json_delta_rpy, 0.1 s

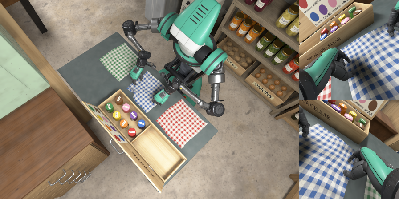R 504 -92 15, -2 15 -99, 100 3 -2, 18, tips 15 23 125, 15 69 125, 6 43 74, -10 40 66, -22 39 60. L 501 96 15, 0 -14 -99, -100 3 0, 18, tips 15 -24 124, 15 -70 125, 6 -44 75, -10 -40 66, -22 -39 60. Base. Camera 922 387 1264, -29 -24 -93, -73 68 5

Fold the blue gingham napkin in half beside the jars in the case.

{"right": {"position": {"x": -1.1, "y": -0.1, "z": -1.5}}, "left": {"position": {"x": -0.7, "y": 0.7, "z": -0.6}}}
